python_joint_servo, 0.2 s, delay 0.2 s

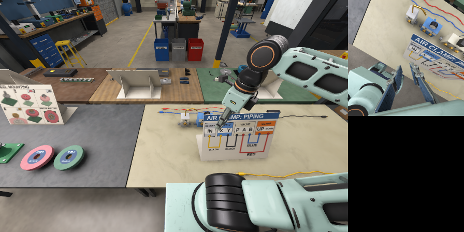R joints 97 61 126 128 -44 91 -2, 299 -65 341, 3 7 -100, 72 -69 -3, 28. Torso joints 456. Base. Head 0 49. Camera -2 135 730, 66 0 -75, 0 -100 0
arm.servo_j([1.688, 1.059, 2.191, 2.242, -0.764, 1.593, -0.044])
arm.gripper.move(0.028)
torso.move(0.456)
base.move(0.000, 0.000, 0.000)
head.move(0.000, 0.851)

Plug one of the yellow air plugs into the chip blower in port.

arm.servo_j([1.852, 1.345, 2.069, 2.364, -0.974, 1.680, -0.451])
head.move(-0.001, 0.851)
